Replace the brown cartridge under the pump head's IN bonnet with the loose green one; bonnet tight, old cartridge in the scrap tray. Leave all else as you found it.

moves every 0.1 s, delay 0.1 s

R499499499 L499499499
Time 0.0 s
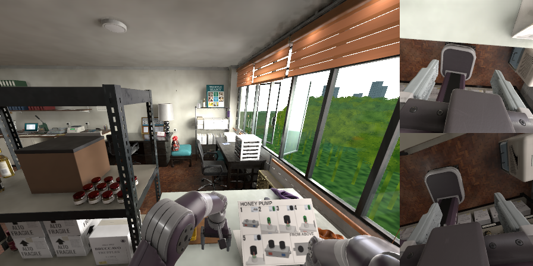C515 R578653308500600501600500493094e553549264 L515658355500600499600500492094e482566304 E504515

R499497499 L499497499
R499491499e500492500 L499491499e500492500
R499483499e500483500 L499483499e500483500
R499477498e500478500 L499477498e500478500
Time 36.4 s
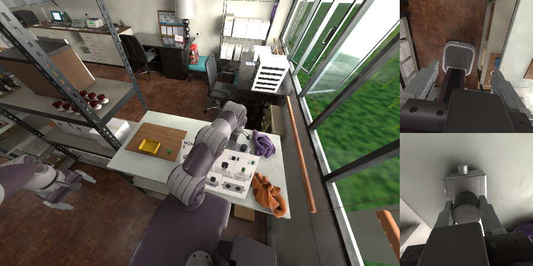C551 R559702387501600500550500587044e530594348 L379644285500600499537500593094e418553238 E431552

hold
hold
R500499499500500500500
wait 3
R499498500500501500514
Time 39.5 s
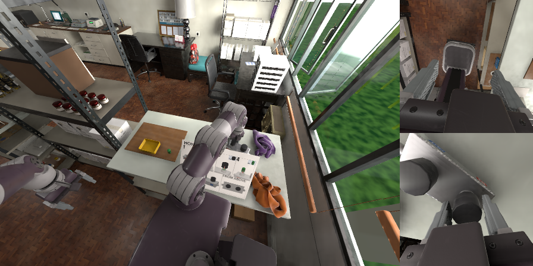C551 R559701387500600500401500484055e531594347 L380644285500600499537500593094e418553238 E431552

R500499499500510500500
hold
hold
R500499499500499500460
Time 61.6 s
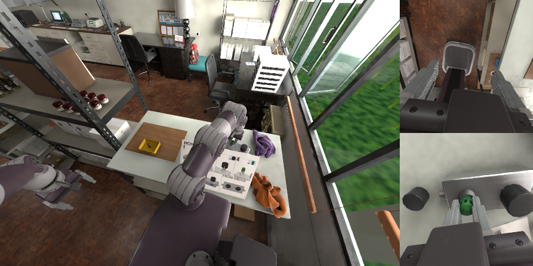C551 R559701387500600500587500450022e530594347 L380644285500600499537500593094e418553238 E431552

hold
hold
R499499499500500500524
hold
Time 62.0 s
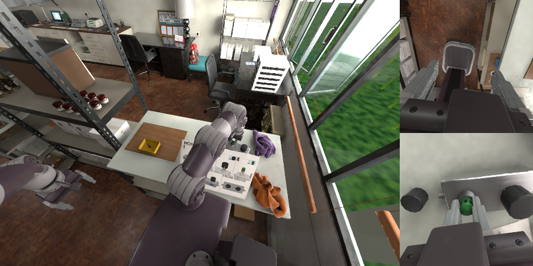C551 R559702386500600500587500450022e530595347 L380644285500600499537500593094e418553238 E431552

hold
hold
R500497499
R500486499500499500500
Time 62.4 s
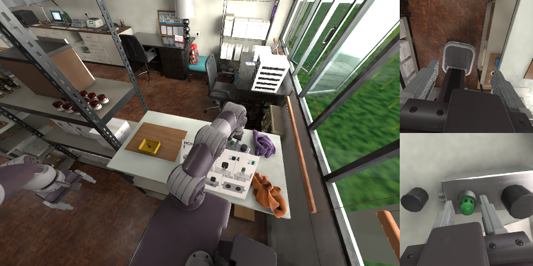C551 R559702387500600500587500450046e530595347 L380644285500600499537500593094e418553238 E431552

R497476501500498500516
R485476508500497500500
R471483517500496500500
R462492523500495500500
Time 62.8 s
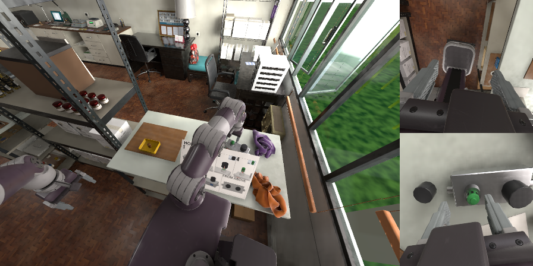C551 R552693391501600500589499454062e525587348 L379644285500600500537500593094e418553238 E431552

R459498526500495501500
R463505523500495501500
R470512518500496500500
R482517510501497500500
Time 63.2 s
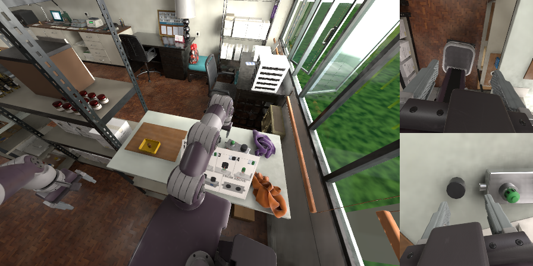C551 R538694400500600500592499460062e518589353 L380645285501600499537500593094e418553238 E431552

R492517503501497501500
R498511500
R500505499
hold
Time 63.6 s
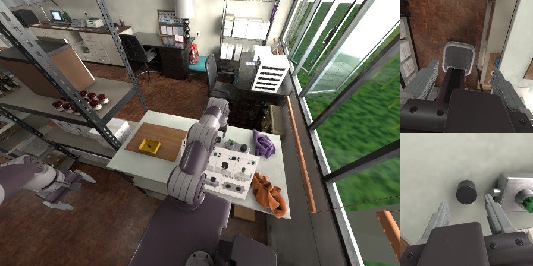C551 R534700402500600500593500463062e515595356 L380644285501600499537500593094e418553238 E431552

hold
hold
R500509499
R500520499
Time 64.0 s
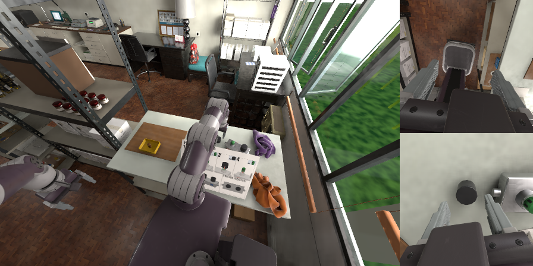C551 R535701402500600500593500463062e515595356 L380645285501600499537500593094e418553238 E431552

R500527499
R500527499
R500522499
R500515499
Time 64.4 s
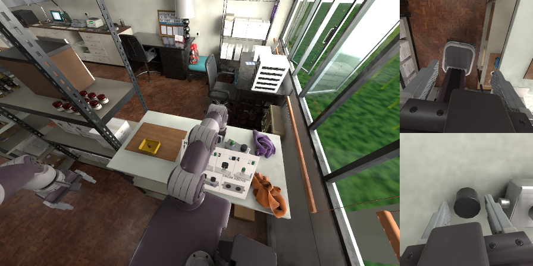C551 R534713402500600500593500463062e516605357 L380644285501600499537500593094e418553238 E431552

R500508499
hold
hold
hold
R500498498500499500460
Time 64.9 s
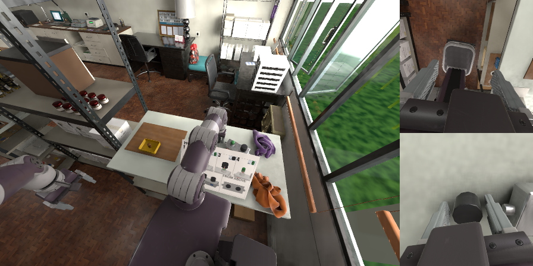C551 R534716402500600500593500463062e516609357 L380645285501600499537500593094e418553238 E431552

R500498498500499500460
R500499499500500500460
R500499499500500500490
R500493499500500500490
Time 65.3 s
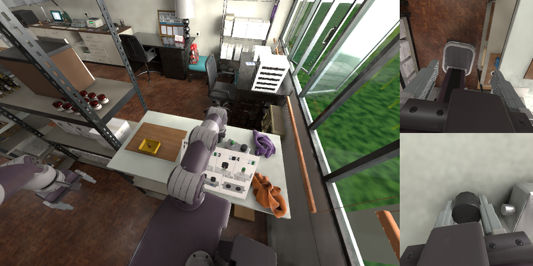C551 R534716402500600500593500464043e516609357 L380645285501600499537500593094e418553238 E431552

R500481499500501500490
R501469499
R501461498
R506458495500501500500
